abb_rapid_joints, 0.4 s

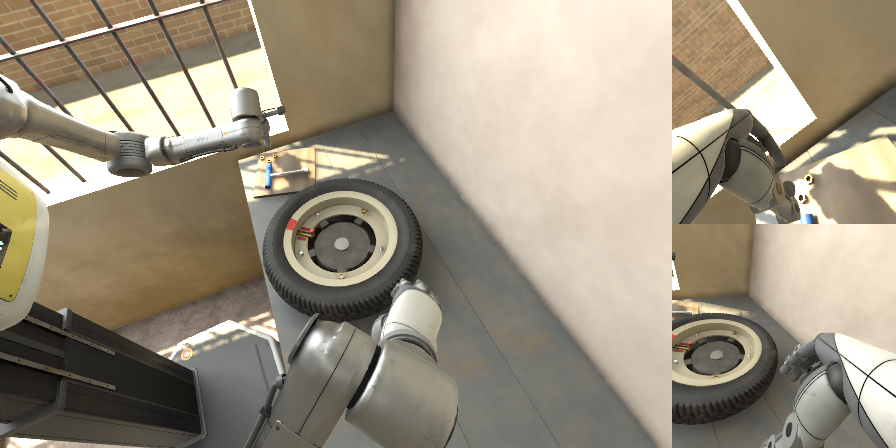R joints 16 39 -2 116 66 -85 8, 568 -288 256, -17 30 -94, 87 50 0, 80, tips 11 2 134, 25 99 135, 7 99 135, -11 100 131. L joints 12 27 -18 96 -7 -105 98, 540 447 95, 0 -1 -100, -12 -99 1, 10, tips 17 -32 123, 18 -70 124, 6 -47 80, -11 -44 71. Torso joints 887. Base. Camera 481 -449 768, 15 58 -80, 91 -40 -12
T_ROB_R: MoveAbsJ [16.2,39.1,-2.4,116.1,66.1,-84.9,8.0], vmax, fine, tool0;
T_ROB_R: g_MoveTo 80.4;
T_ROB_R: Set_thumb [10.7,2.4,133.9];
T_ROB_R: Set_index [25.0,98.9,135.2];
T_ROB_R: Set_middle [6.6,99.0,135.2];
T_ROB_R: Set_ring [-11.3,99.7,131.1];
T_ROB_L: MoveAbsJ [11.6,27.4,-17.6,96.2,-6.9,-105.1,97.5], vmax, fine, tool0;
T_ROB_L: g_MoveTo 9.9;
T_ROB_L: Set_thumb [16.6,-32.4,122.6];
T_ROB_L: Set_index [18.4,-69.5,123.6];
T_ROB_L: Set_middle [6.3,-47.4,79.8];
T_ROB_L: Set_ring [-10.7,-43.7,71.0];
Set_torso [886.6];
Set_base [0.0,0.0,0.0];

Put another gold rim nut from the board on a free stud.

T_ROB_R: MoveAbsJ [16.2,39.1,-2.4,116.2,66.2,-85.0,8.1], vmax, fine, tool0;
T_ROB_R: g_MoveTo 80.1;
T_ROB_R: Set_thumb [10.9,3.1,134.0];
T_ROB_R: Set_index [24.9,98.5,135.4];
T_ROB_R: Set_middle [6.5,98.6,135.3];
T_ROB_R: Set_ring [-11.3,100.2,131.1];
T_ROB_L: MoveAbsJ [11.7,26.0,-17.2,89.3,-8.0,-102.3,102.2], vmax, fine, tool0;
T_ROB_L: g_MoveTo 10.0;
T_ROB_L: Set_thumb [16.8,-32.2,122.6];
T_ROB_L: Set_index [18.3,-69.6,123.5];
T_ROB_L: Set_middle [6.2,-47.6,79.1];
T_ROB_L: Set_ring [-10.7,-43.7,71.1];
